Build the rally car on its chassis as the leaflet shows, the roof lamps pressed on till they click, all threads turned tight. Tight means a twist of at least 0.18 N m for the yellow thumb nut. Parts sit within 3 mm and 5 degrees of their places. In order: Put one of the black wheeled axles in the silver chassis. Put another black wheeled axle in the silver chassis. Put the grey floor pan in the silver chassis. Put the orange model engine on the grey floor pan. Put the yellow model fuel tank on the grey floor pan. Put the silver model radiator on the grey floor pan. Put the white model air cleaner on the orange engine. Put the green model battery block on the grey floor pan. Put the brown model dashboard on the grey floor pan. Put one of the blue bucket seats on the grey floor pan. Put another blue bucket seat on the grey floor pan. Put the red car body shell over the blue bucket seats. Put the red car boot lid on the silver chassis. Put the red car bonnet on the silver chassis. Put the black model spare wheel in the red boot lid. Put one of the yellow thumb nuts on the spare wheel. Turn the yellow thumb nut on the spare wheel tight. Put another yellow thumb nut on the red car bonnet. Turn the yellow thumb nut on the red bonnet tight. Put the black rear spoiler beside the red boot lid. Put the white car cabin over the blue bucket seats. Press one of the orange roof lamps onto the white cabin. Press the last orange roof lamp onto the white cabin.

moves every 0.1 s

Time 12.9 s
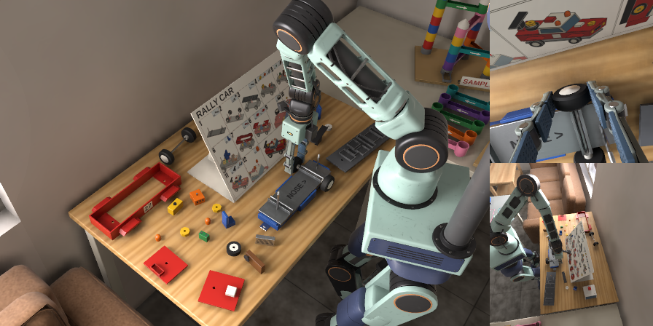C546 R538773511501600501564499577050e525629465

R500500499500500500506
hold
R500500500
R500495501
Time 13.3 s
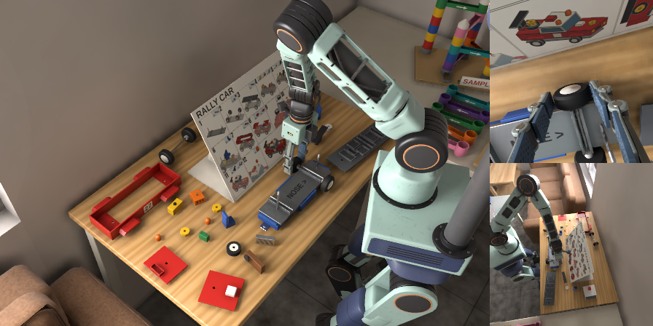C546 R538773511501600501564499577056e525629465

R500486501
R499477500e506487484
R498471500500501500500e508485479
R492465503500504500500e509484474
